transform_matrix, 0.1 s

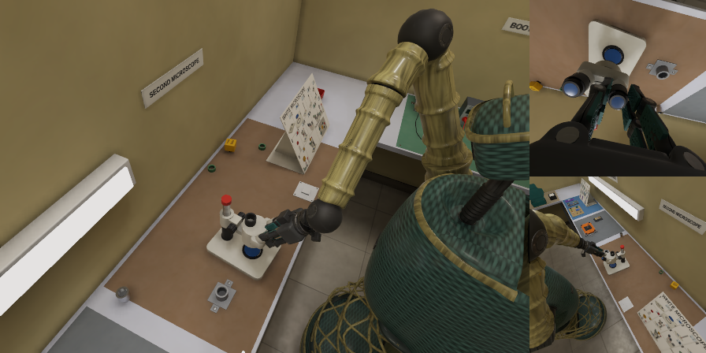R 481 202 217, 56 3 -83, -6 100 0, 28. Base. Camera 265 689 1020, 32 -61 -72, -84 -53 7
matrix: -0.827 -0.057 0.559 0.481 -0.047 0.998 0.032 0.202 -0.560 0.000 -0.828 0.217; gripper: 0.028
base: 0.000 0.000 0.000

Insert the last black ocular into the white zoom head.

matrix: -0.827 -0.057 0.559 0.481 -0.047 0.998 0.032 0.203 -0.560 0.000 -0.828 0.217; gripper: 0.042
